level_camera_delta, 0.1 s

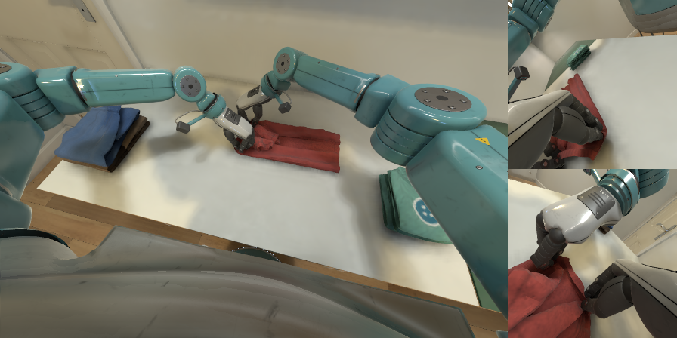R -12 435 408, 2 100 0, -98 2 20, 0, tips 15 36 125, 21 50 126, 7 52 126. L -40 435 307, 2 100 0, -98 2 21, 0, tips 13 -39 125, 22 -49 125, 8 -51 125. Base. Head 12 62. Camera 453, 0 88 47, 100 0 0

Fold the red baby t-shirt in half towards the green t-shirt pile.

R502498499500500500499t505535483i497477488m498487493 L500497499500500502500t506462481i496522489m498511493
